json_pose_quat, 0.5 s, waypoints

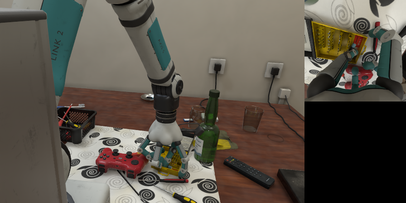R 391 -216 21, -6 -4 -100, -59 81 1, 20, tips 0 0 146, 60 -20 147, 16 22 108, -16 22 108, -26 -8 108. Camera -200 -212 466, 92 7 -38, 9 -99 5
{"arm": {"position": [0.391, -0.216, 0.021], "rotation": [0.037, 0.310, -0.950, 0.009], "gripper": 0.020, "thumb": [0.000, 0.000, 0.146], "index": [0.060, -0.020, 0.147], "middle": [0.016, 0.022, 0.108], "ring": [-0.016, 0.022, 0.108], "little": [-0.026, -0.008, 0.108]}}

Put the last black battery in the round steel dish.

{"arm": {"position": [0.397, -0.208, 0.037], "rotation": [0.049, 0.313, -0.949, -0.009], "thumb": [-0.003, 0.000, 0.146]}}
